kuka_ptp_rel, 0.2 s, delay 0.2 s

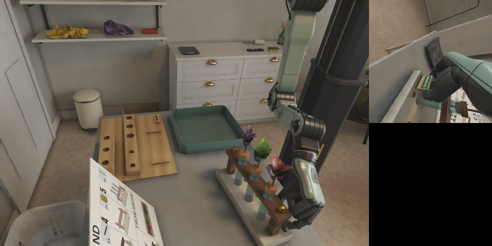R joints -85 2 108 -8 -62 -39, 176 540 80, 53 22 -82, -38 92 0, 29, tips 20 22 149, 19 87 150, 8 54 77, -14 51 69. Torso joints 688. Base. Camera 459 975 671, 4 -83 -56, -100 -7 3

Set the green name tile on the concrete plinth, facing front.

PTP_REL {A1 0.58, A2 0.23, A3 -0.45, A4 1.24, A5 -0.12, A6 -0.18}
GRIP(13.6)
